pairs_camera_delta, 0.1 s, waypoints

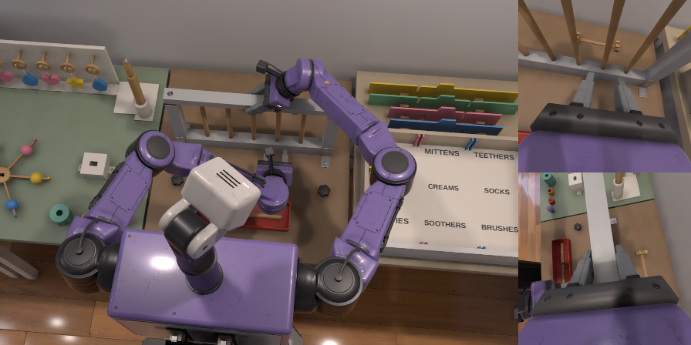R -17 -187 1585, -66 24 71, 7 -92 39, 39. L 48 -49 1665, 7 -52 85, 100 7 -4, 38. Base. Camera 1648, -1 -39 -92

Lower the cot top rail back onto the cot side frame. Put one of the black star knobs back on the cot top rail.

R: position x=+0 y=+3 z=+5 rotation rx=-0.4 ry=+0.0 rz=+0.2 grip=-19 | L: position x=+0 y=+3 z=-2 rotation rx=+0.0 ry=-0.1 rz=+0.0 | base forward=+0 left=+0 turn_left=+0.1
